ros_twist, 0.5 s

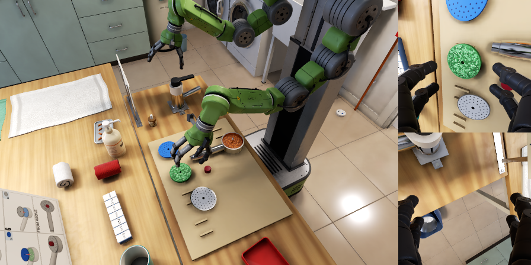R 495 -306 166, 31 -8 -95, 87 -36 32, 126, tips 18 -74 147, 18 74 147, -18 74 147, -18 -74 147. L 617 183 89, 41 -1 -91, -91 1 -41, 78, tips 18 47 146, 18 -47 146, -18 -48 146, -18 48 146. Camera 808 674 825, -29 -60 -75, -89 45 -2

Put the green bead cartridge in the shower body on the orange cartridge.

right_twist: {linear: {x: -0.001, y: 0.000, z: 0.001}, angular: {x: 0.00, y: 0.00, z: 0.00}}
right_gripper: {position: 0.126}
right_thumb: {thumb_x: 0.000, thumb_y: 0.000, thumb_z: 0.000}
right_index: {index_x: 0.000, index_y: 0.000, index_z: 0.000}
right_middle: {middle_x: 0.000, middle_y: 0.000, middle_z: 0.000}
right_ring: {ring_x: 0.000, ring_y: 0.000, ring_z: 0.000}
left_twist: {linear: {x: 0.009, y: 0.001, z: -0.003}, angular: {x: 0.01, y: 0.02, z: -0.02}}
left_gripper: {position: 0.079}
left_thumb: {thumb_x: 0.000, thumb_y: 0.000, thumb_z: 0.000}
left_index: {index_x: 0.000, index_y: 0.000, index_z: 0.000}
left_middle: {middle_x: 0.000, middle_y: 0.000, middle_z: 0.000}
left_ring: {ring_x: 0.000, ring_y: 0.000, ring_z: 0.000}
